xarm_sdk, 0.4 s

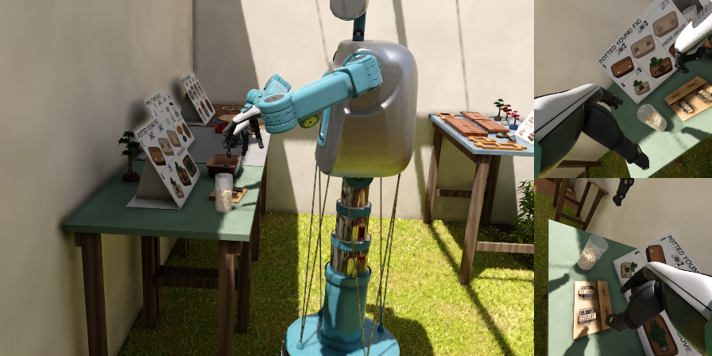R 440 -96 156, 1 1 -100, 76 65 1, 32, tips 15 14 125, 16 78 126, 6 44 74. L 395 109 243, 0 0 -100, -100 0 0, 96, tips 15 12 123, 21 -106 124, 4 -106 125. Base. Camera 243 1847 678, 4 -95 -30, -100 -5 4
right.set_servo_cartesian([439.6, -95.8, 155.8, 179.3, 0.0, 130.7])
right.set_gripper_position(281)
right.move_thumb(15.3, 14.1, 124.8)
right.move_index(15.5, 77.7, 125.7)
right.move_middle(6.3, 43.8, 73.8)
left.set_servo_cartesian([395.0, 109.1, 243.3, 180.0, 0.0, -90.0])
left.set_gripper_position(850)
left.move_thumb(15.2, 12.0, 123.1)
left.move_index(21.2, -105.7, 124.2)
left.move_middle(4.1, -106.2, 125.3)
base.move(0.0, 0.0, 0.0)

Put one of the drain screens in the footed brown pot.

right.set_servo_cartesian([446.2, -95.5, 129.5, 179.0, 0.0, 152.7])
right.set_gripper_position(251)
right.move_thumb(15.4, 15.7, 124.3)
right.move_index(15.0, 75.4, 125.3)
right.move_middle(6.3, 43.9, 74.6)
left.set_servo_cartesian([395.0, 109.0, 243.4, 180.0, 0.0, -90.0])
